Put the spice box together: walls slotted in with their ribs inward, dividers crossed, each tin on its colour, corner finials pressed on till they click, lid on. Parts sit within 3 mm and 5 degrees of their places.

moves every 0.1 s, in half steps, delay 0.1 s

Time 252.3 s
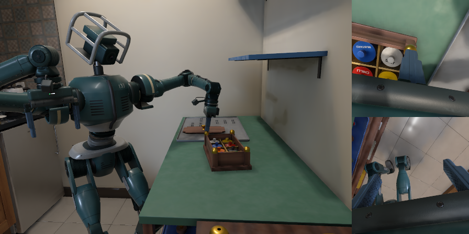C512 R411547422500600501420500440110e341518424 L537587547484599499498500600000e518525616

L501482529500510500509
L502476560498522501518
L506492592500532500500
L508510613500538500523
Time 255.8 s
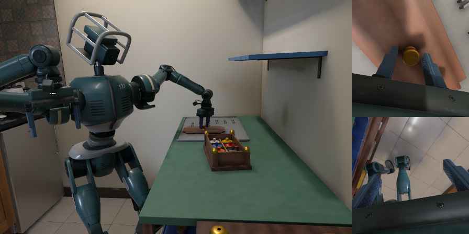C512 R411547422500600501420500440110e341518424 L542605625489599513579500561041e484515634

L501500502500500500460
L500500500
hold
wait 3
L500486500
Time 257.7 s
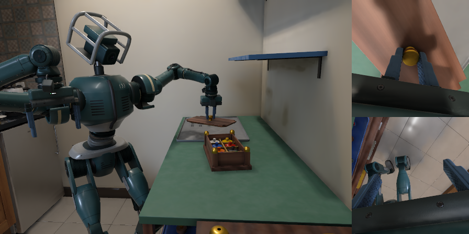C512 R411547422500600501420500440110e341518424 L547578574500598517600500500026e506517624

L511496383499544498500
L511498383499542498500
L511498381498542501500
L511498381498544501500
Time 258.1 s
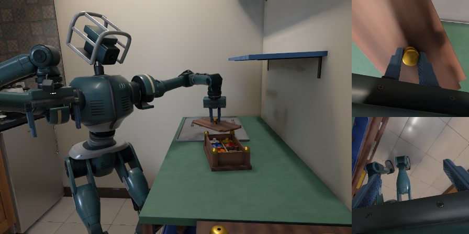C512 R411547422500600500420500440110e341518424 L550577549506599516594500467026e525532608

L511498381500544500500
L509498388500540500500e546558393
L507496401499536498500e532524408
L504496427499526498500e520500437
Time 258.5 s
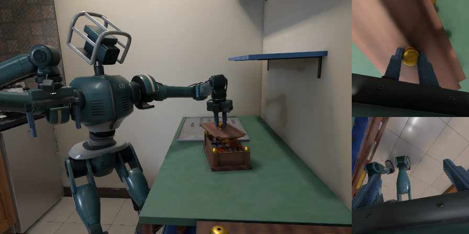C512 R412547421500600501420500440110e341518424 L553577524510599514579501439026e536545585

L503498455500516500500e510494465
L502498480498508501500e504492486
hold
hold
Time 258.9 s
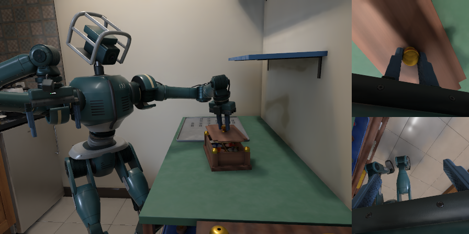C512 R411547422500600501420500440110e341518424 L553577515512599512572500430026e538543580

hold
hold
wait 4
L499510503
L499520503500502500500
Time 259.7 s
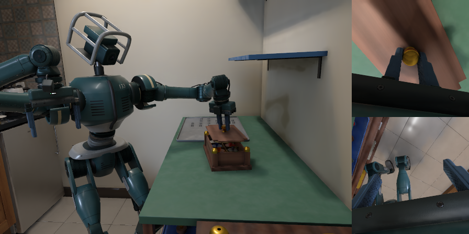C512 R411547421500600501420500440110e341518424 L553577515512599512572500430026e538544580

L500526500
L500524500
L500524500
L501522502
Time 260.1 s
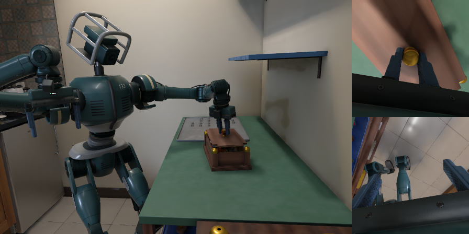C512 R411547421500600501420500440110e341518424 L553583515512599512571500430026e537545582

L500520500
L498516501
L500510500
L500506500
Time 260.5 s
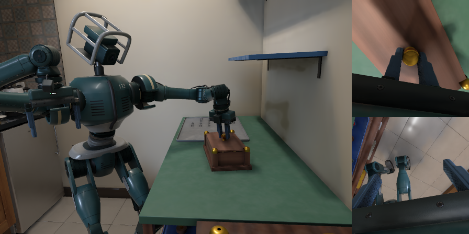C512 R411547421500600501420500440110e341518424 L553588515512599512571500430026e537546582

hold
hold
L500498500
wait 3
L500500500500500500510
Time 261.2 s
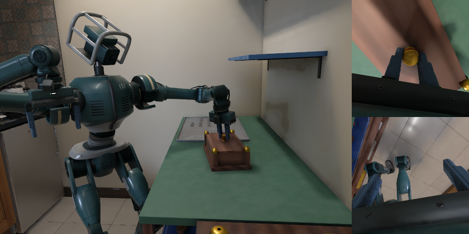C512 R411547421500600501420500440110e341518424 L553588515512599512571500430026e537546582

hold
hold
hold
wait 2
L500490500
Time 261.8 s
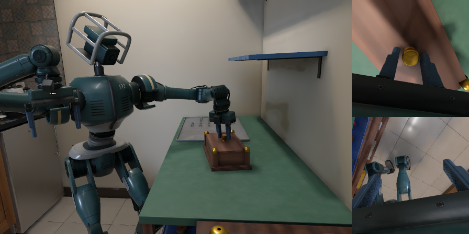C512 R411547422500600501420500440110e341518424 L553588515512599512571500430036e537546582

L498474501500500500521
L497446499
L490426495500500500538e506480486
L464438486e507470483
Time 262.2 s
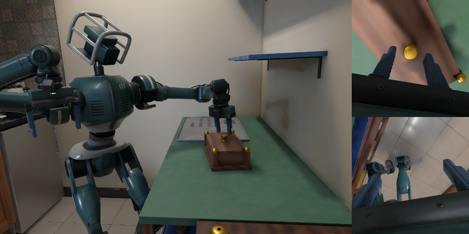C512 R411547422500600501420500440110e341518424 L552577515512599512571500430058e538543580

L436458476500500500534e508462479
L418474471e507466470
Re498498501 L411484469500500500529e506466465
Re498500501 L413490469e504462461
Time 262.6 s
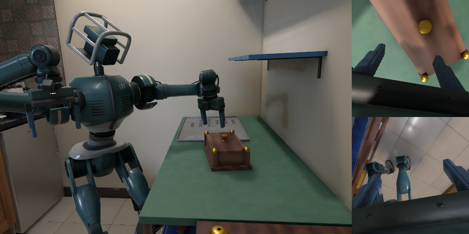C512 R411547422500600501420500440110e341518424 L536570509513599512571499430094e539535574

L419490471500500500516e503456461
L441494479e501464468
L464496486e500476481
L484498495e499486492
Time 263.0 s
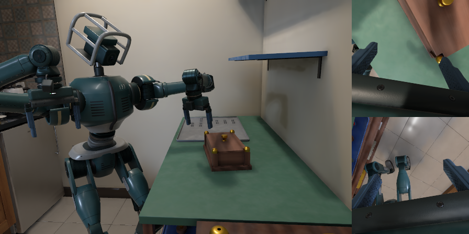C512 R411547421500600501420500440110e341518424 L522569504513598512571499430110e540528567

hold
hold
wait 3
L501500497
hold
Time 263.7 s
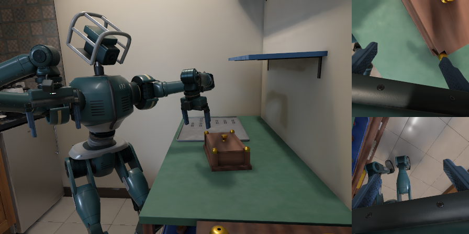C512 R411547421500600501420500440110e341518424 L522569504512599512571499430110e540527567

hold
hold
hold
hold
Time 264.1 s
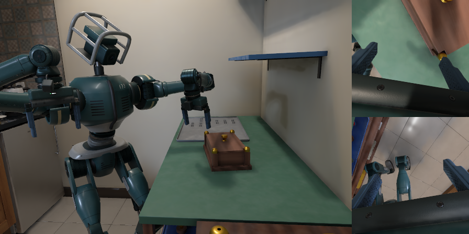C512 R411547422500600501420500440110e341518424 L522569504512599512571499430110e540527567

hold
hold
hold
hold
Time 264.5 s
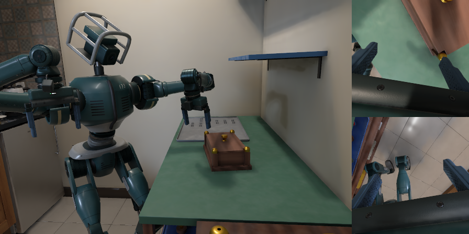C512 R411547422500600501420500440110e341518424 L522569504512599512571499430110e540527567

done
